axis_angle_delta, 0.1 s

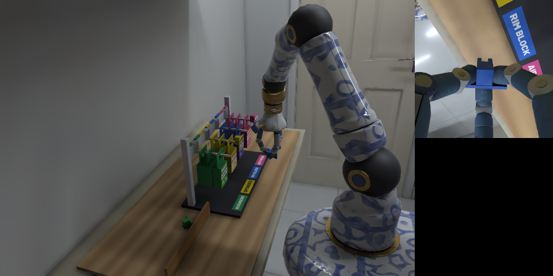R 346 -327 125, 2 1 -100, 57 -82 1, 9, tips 0 -14 146, 11 9 146, -9 5 145. Base. Camera 124 694 673, 37 -83 -42, -92 -38 -7

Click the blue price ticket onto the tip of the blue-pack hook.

position: 0.8 -0.3 3.8; rotation: 0.05 -0.08 -1.00 16.6; gripper: 2.2; thumb: 0.0 2.6 -1.6; index: -3.1 -2.3 -2.7; middle: 2.9 -1.6 -2.4
base: 0.0 0.0 0.0
